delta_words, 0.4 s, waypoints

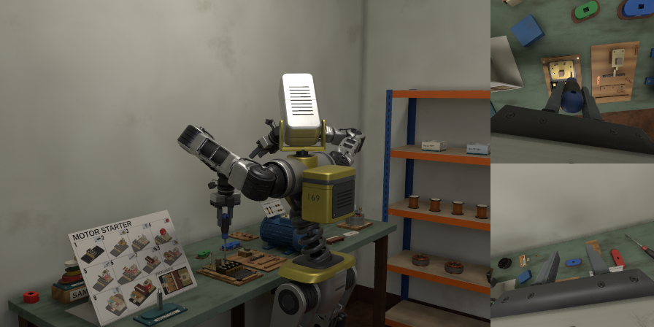R 47 293 2268, -59 62 51, 66 0 75, 50. L -84 526 2012, -5 100 8, 86 0 51, 32. Base. Camera 717, 0 14 99, 100 0 0

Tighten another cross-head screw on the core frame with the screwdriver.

R right 0 L right 1 down 3 near 1 cw 55 tipright 1 close 9 B500500500
